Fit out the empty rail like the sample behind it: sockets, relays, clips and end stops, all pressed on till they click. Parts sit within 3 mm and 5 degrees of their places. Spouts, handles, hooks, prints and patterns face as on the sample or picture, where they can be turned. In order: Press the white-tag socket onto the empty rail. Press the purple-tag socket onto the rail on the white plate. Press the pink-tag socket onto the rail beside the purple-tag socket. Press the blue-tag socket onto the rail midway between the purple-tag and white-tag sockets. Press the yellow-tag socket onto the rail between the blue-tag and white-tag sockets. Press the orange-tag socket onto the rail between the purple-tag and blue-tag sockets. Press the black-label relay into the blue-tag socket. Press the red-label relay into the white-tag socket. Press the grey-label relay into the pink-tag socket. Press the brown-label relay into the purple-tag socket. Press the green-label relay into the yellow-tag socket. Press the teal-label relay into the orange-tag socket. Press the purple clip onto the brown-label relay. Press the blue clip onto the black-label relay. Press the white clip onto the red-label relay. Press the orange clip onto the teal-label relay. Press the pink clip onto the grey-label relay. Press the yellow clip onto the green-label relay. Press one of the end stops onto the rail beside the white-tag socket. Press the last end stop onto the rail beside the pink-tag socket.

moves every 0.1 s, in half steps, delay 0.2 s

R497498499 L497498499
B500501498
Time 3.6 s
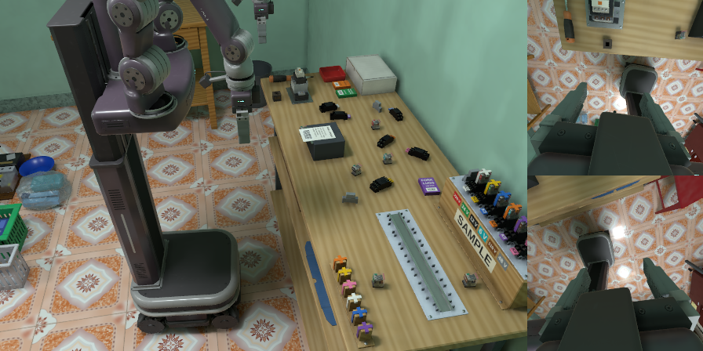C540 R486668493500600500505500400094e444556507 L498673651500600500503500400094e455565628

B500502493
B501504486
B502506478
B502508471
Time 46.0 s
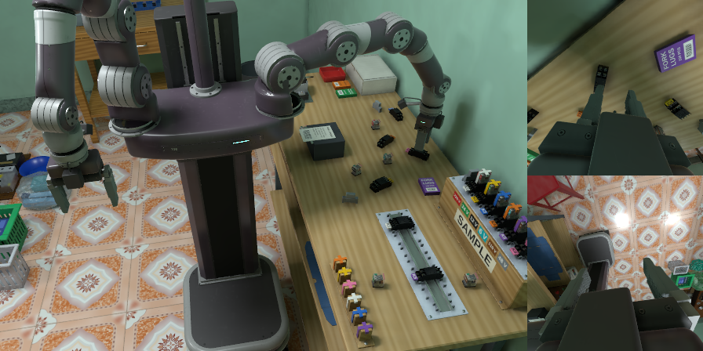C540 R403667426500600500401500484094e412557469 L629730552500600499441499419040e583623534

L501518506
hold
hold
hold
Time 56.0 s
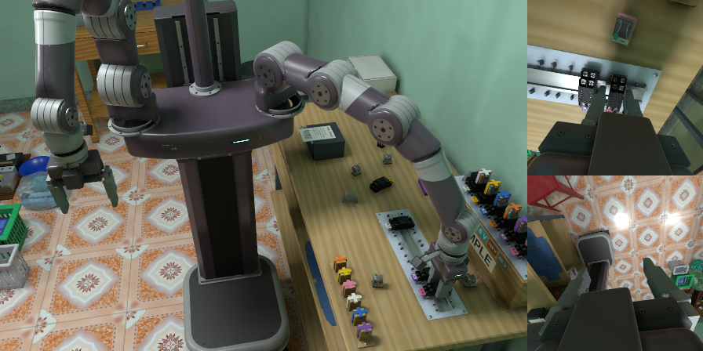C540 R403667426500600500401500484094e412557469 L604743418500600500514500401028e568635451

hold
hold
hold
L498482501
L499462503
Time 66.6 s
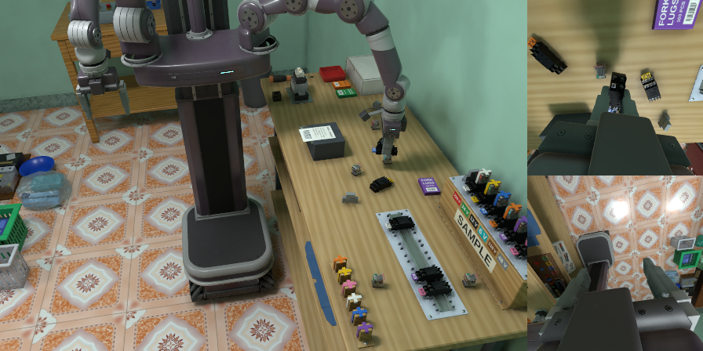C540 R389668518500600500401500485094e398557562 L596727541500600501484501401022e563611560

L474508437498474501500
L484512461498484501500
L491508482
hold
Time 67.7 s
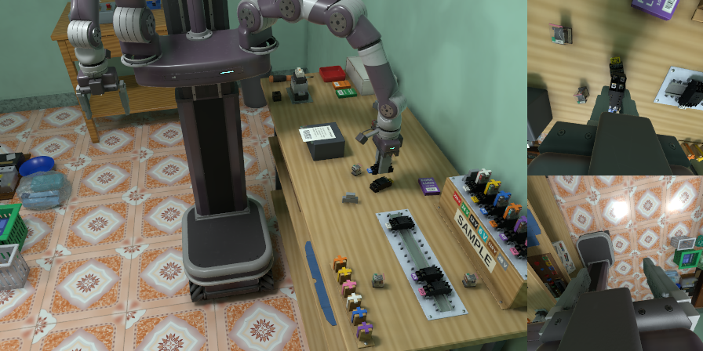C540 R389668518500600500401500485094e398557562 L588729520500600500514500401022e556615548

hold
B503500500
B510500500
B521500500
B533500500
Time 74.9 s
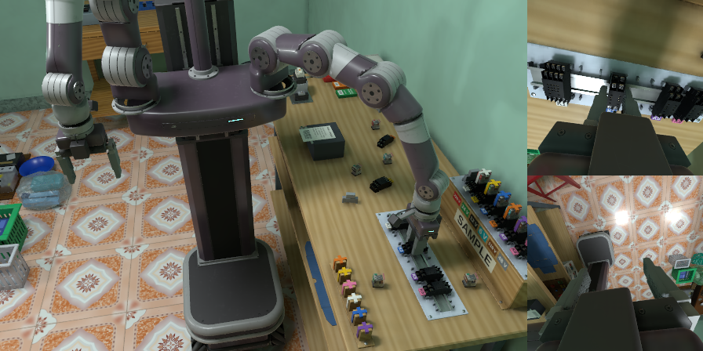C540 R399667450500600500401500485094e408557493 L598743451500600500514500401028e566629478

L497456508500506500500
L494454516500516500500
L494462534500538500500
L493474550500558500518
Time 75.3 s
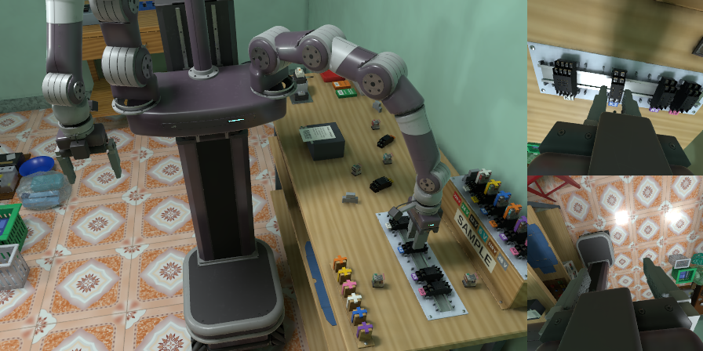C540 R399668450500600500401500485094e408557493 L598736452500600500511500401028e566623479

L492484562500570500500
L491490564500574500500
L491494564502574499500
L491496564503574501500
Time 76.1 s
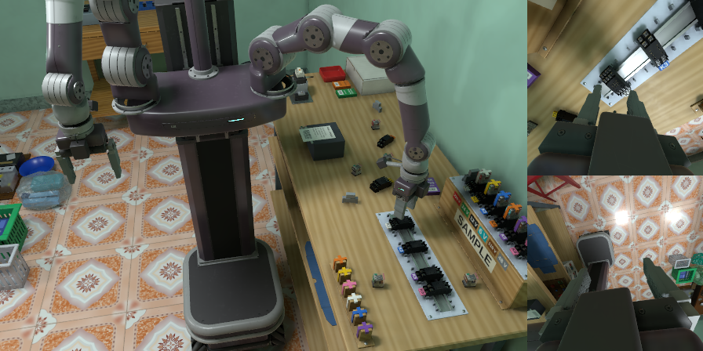C540 R399668450500600500401500485094e408557493 L595731476500600500423500437046e570609490

L491496564502576499500
L490496562500574500500
L489498565500574500500
L491496564502574499500
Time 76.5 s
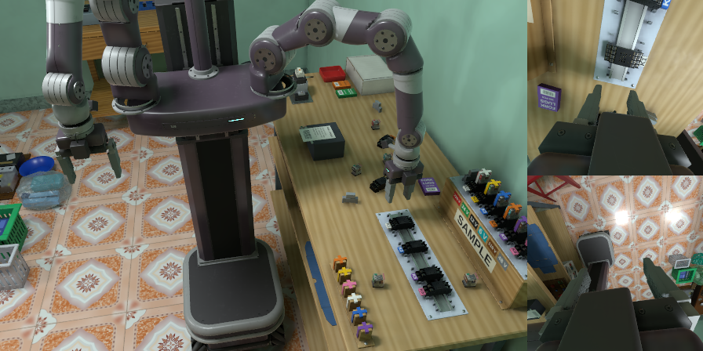C540 R399667450500600500401500485094e408557493 L593730490500600500401500487046e572606498

L491496564502574499500
L492496563502576499500
L491498564500576500500
L490500562500574500500
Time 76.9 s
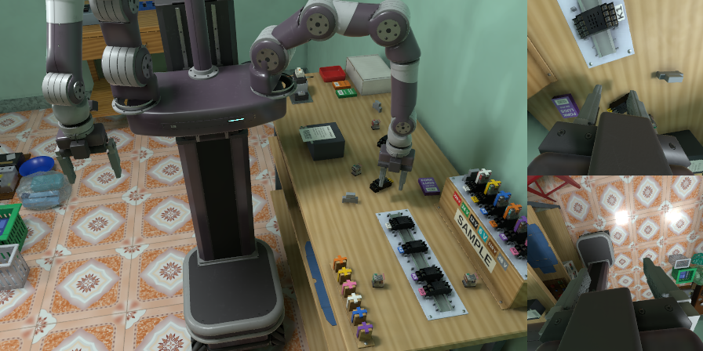C540 R399667450500600500401500485094e408557493 L592730504501600500409501541046e574604508

L492504557502568499500
L492508548502558499500
L493518532500538500500
L497522517500518500500
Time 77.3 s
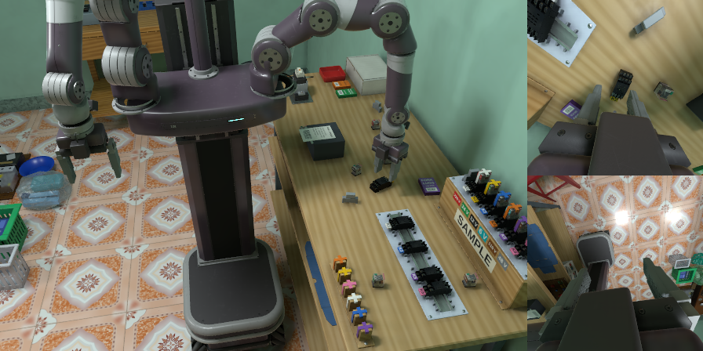C540 R399667450500600500401500485094e408557493 L590731516501600500442500581046e576604518

L498516505500506500500
hold
hold
hold
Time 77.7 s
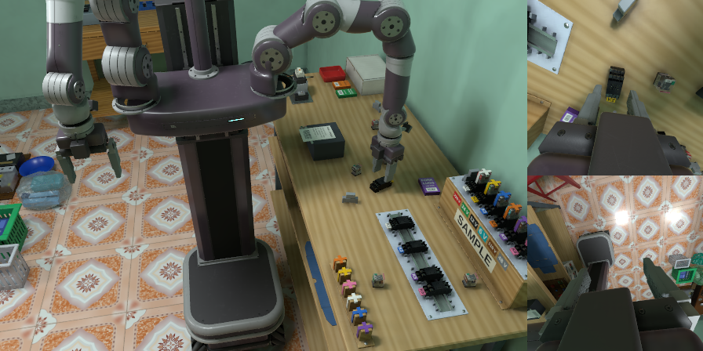C540 R399667450500600500401500485094e408557493 L590735519500600500453500588046e577608521

L498498501500500500500
L498500501
L500514500
L501528497
L499534498
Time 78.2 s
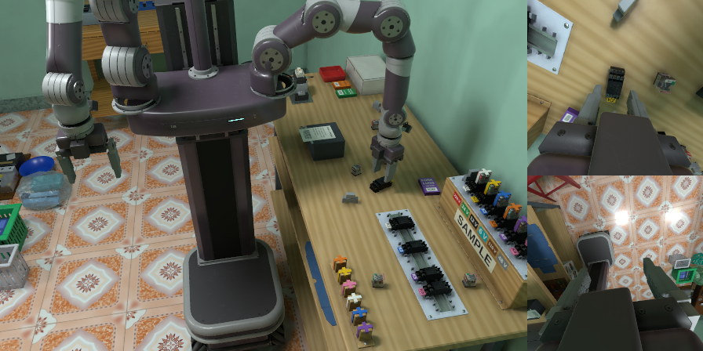C540 R399667450500600500401500485094e408557493 L590735519500600500453500588046e578608521

L498530501
L500522500
L498514501502500499500
L498510501
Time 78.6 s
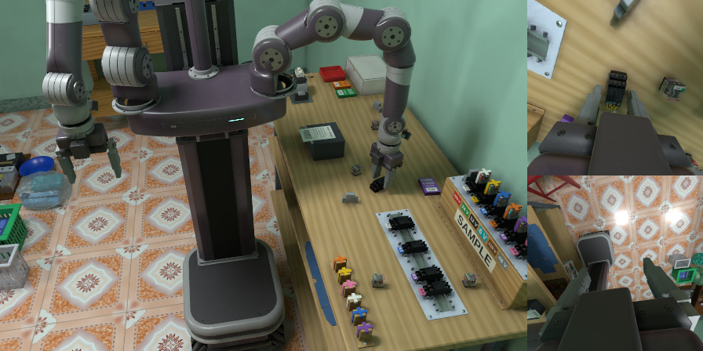C540 R399667450500600500401500485094e408557493 L590742519500600500453500588046e579614521

L498504501
hold
L500498500
hold
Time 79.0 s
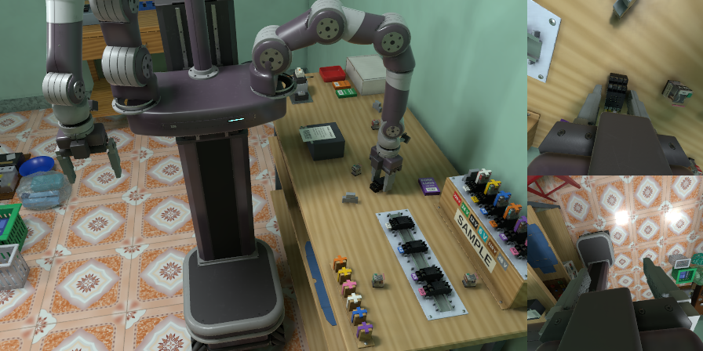C540 R399667450500600500401500485094e408557493 L590744519500600500453500588046e579617520

L498498501500500500460
L498498501500500500460
L498498501500500500469
hold
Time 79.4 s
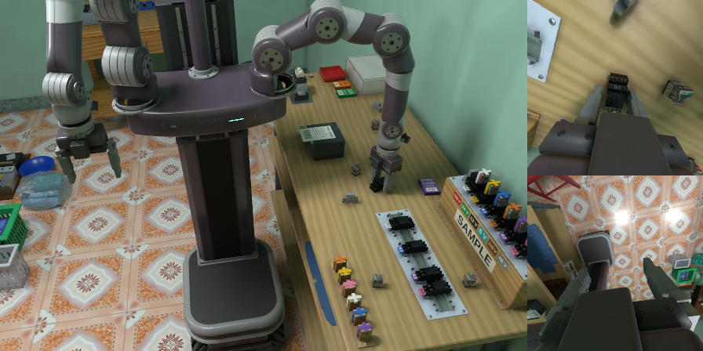C540 R399667450500600500401500485094e408557493 L590744519500600500453500588031e579617520

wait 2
L497482499
Re500502500 L496464497500498500500e504464498
L498446490500486500500
L500438480500472500500
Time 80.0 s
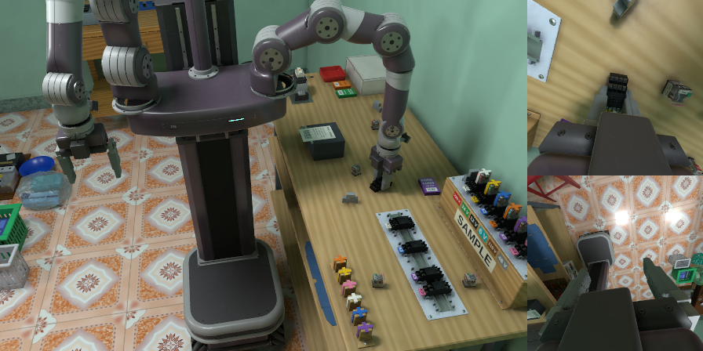C540 R399667450500600500401500485094e408557493 L590743519500600500453500588028e579616520

L502446466500450500500
L504462452498432501500
L505478445498422501500
L504486443500420500500
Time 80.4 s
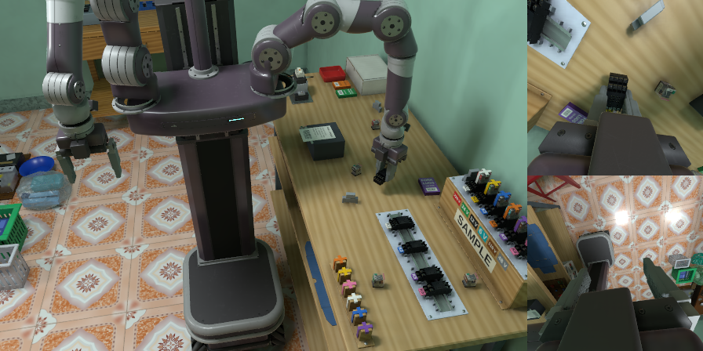C540 R399667450500600500401500485094e408557493 L591732515500600500435500576028e577605517

L505492445500420500500
L505496445500420500500
L505496445500420500500
L505496445499420498500
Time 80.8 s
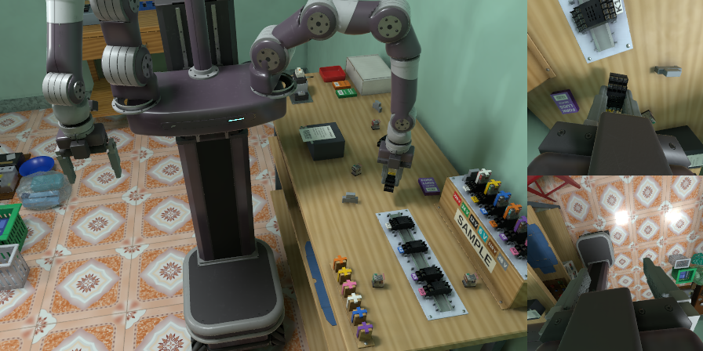C540 R399667450500600500401500485094e408557494 L592729503500600501404500527028e574603508

L506498446499420498500
L506498446498420501500
L504498447498420501500
L505496445499420498500
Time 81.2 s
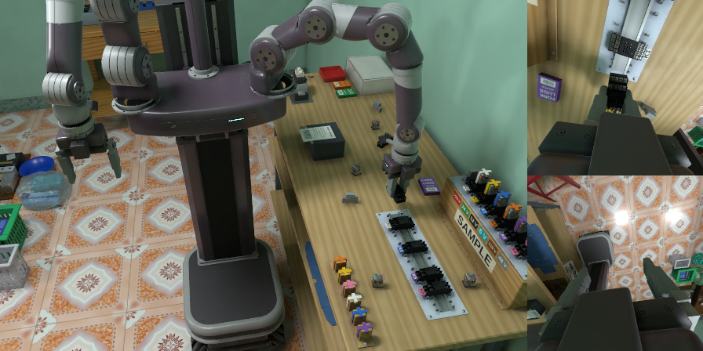C540 R399667450500600500401500485094e408557494 L593728491500600501405501468028e572604500

L505498445499420498500
L506498446500420500500
L506500446497420499500
L504504447497422499500
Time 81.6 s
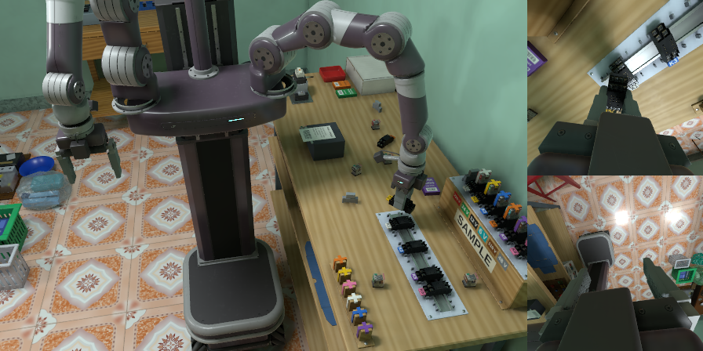C540 R399667450500600500401500485094e408557494 L595729479500600501439501420028e570607492

L505514449499426498500
L505522455500432500500
L502530472500456500500
L500532487497480499500
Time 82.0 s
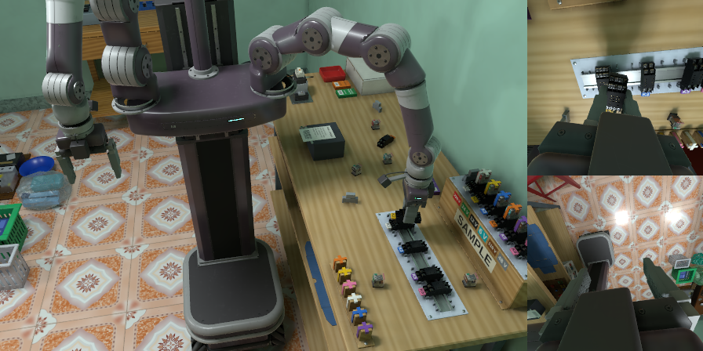C540 R399668450500600500401500485094e408557494 L596730468500600500486500401028e568611486

L497520499
L499504503499498498500
hold
hold
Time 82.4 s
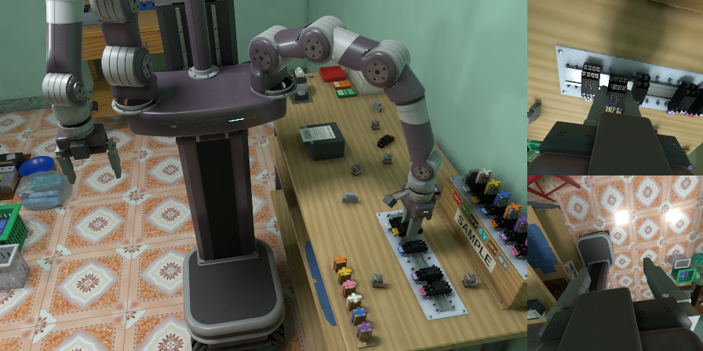C540 R399668450500600500401500485094e408557494 L596737463500600500514500401028e568618484

L496502500
L496506500
L496512502
L498514501
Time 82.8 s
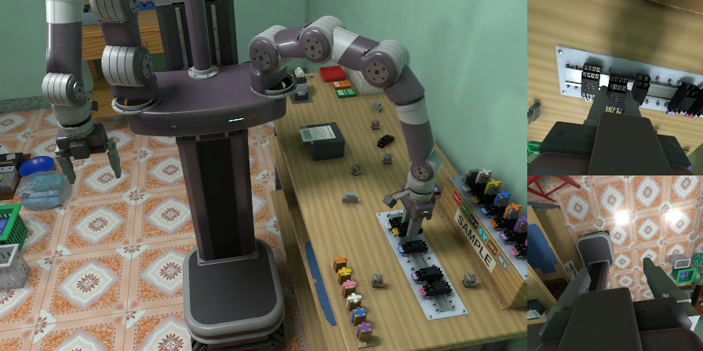C540 R399668450500600500401500485094e408557493 L596737463500600500514500401028e568618483

L498514501
L499512503
L501508502
L504506503
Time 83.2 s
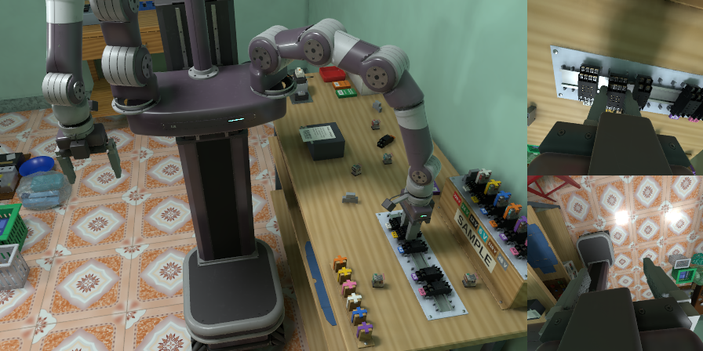C540 R399667450500600500401500485094e408557494 L596740462500600500514500401028e568622483

L501504502
L498504501
hold
hold
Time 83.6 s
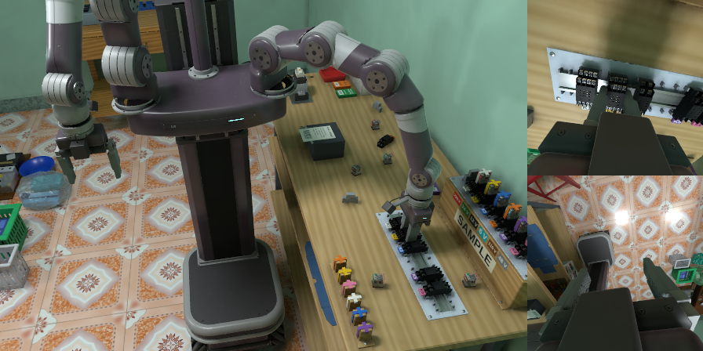C540 R399668450500600500401500485094e408557493 L597743463500600500514500401028e569624483

L496504502
L496508502
L496514502
L498520501
L498524501
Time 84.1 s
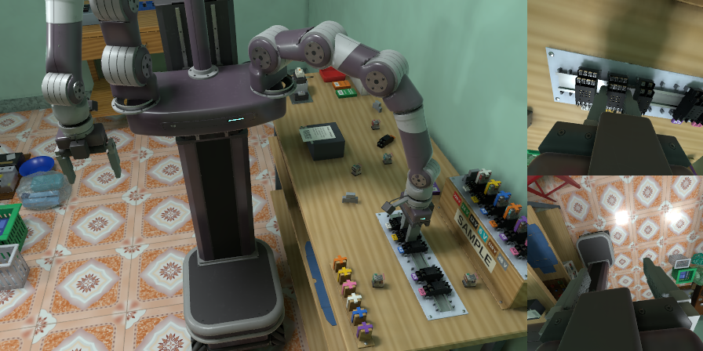C540 R399668450500600500401500485094e408557493 L597743463500600500514500401028e569624483

L498528501
L498528501
L498526501
L498518501
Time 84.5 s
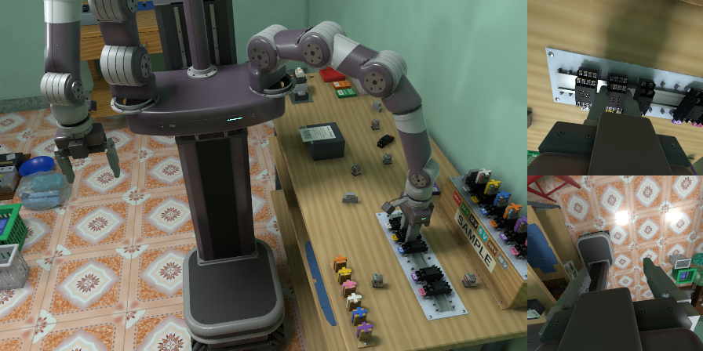C540 R398668451500600499401500485094e408557493 L597743463500600500514500401028e569625483

L498508501
L498500501
L498496501
L498494501
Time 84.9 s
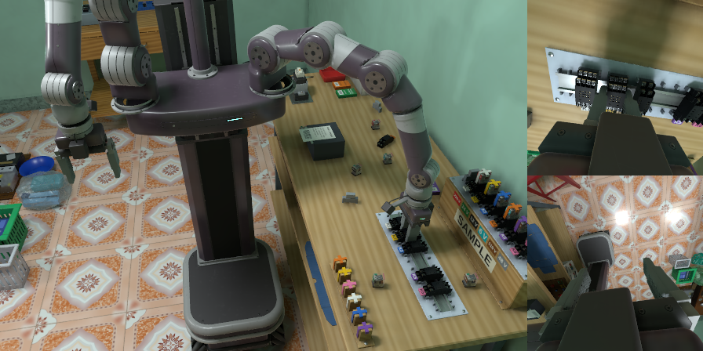C540 R399668450500600500401500485094e408557493 L597743463500600500514500401028e569625483

hold
hold
L498496501500500500510
L498498501500500500506
L496498502
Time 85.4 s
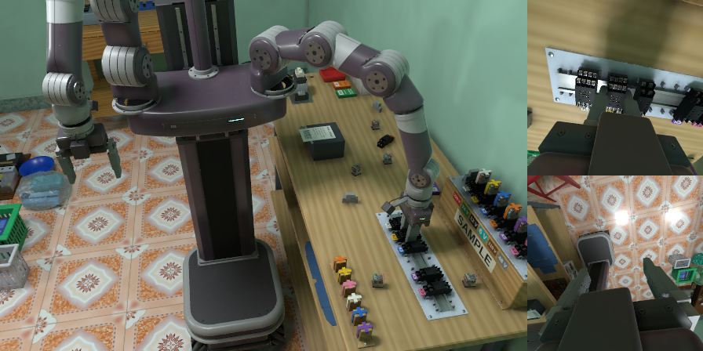C540 R399667450500600500401500485094e408557494 L597743463500600500514500401028e569624483

hold
hold
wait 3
L499482503
L497466504
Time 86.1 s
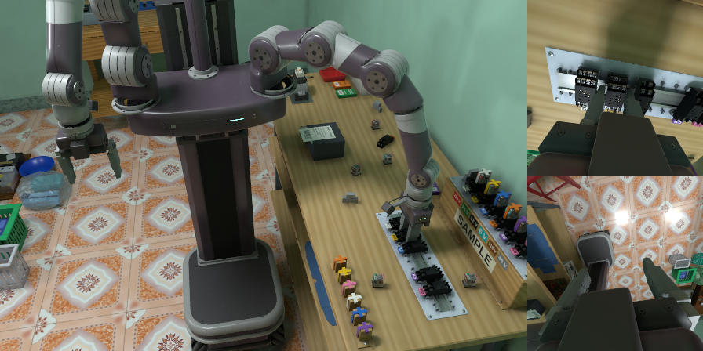C540 R399667450500600500401500485094e408557494 L596743463500600500514500401034e569624483

L498454505500502500500
L498448510500506500500
L500454533500520500500
L501468559500538500506
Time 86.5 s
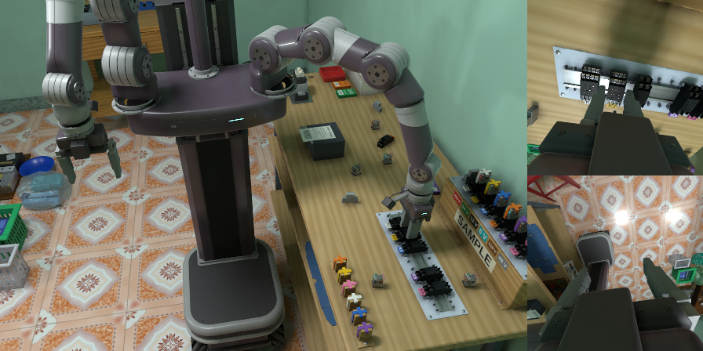C540 R399667450500600500401500485094e408557494 L597737463500600500514500401034e568618484

L505482586500556500500
L508490605501568502500
L508496616501572502500
L509498617502574499500
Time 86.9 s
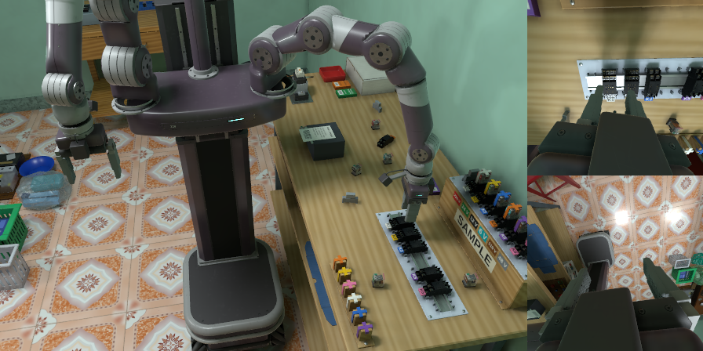C540 R399668450500600500401500485094e408557494 L597730474501600499487499401040e570609491

L509498617502576499500
L509498617502576499500
L507500618502576499500
L507500618502576499500
